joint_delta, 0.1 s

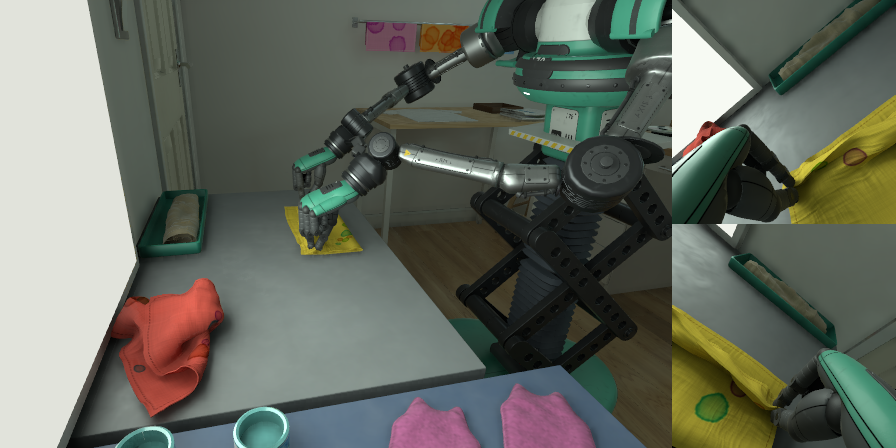R joints 54 45 -72 94 17 -53 66, 580 -178 745, 14 -1 -99, 99 0 14, 0, tips 15 40 125, 17 51 126, 6 45 63, -10 43 56, -22 41 51. L joints 40 18 -48 83 3 -61 49, 605 68 745, 14 0 -99, -99 1 -14, 0, tips 14 -36 125, 17 -50 125, 6 -45 63, -10 -43 56, -22 -42 51. Torso joints 238. Base. Camera 734 773 1089, -22 -89 -39, -97 23 2

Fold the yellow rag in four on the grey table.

R514488498482542484473501t502516493i502483493m500499501r499500500l500500500 L512493503483528485481501t503481494i503516493m500501501r500500500l500500500 B500500500
